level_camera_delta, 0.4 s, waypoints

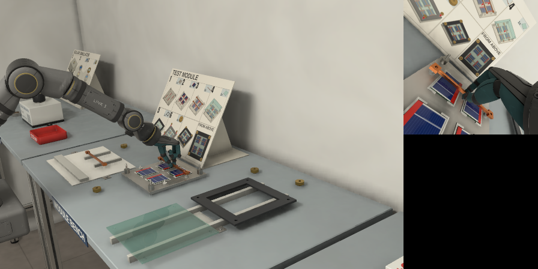R -134 531 1390, 10 99 6, 87 -11 47, 0, tips 13 32 105, 14 44 106, 5 38 55. Base. Camera 565, -2 30 95, 100 8 0

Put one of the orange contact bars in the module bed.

R500508500500500500500t501508498i501492497m500500500 B500500500
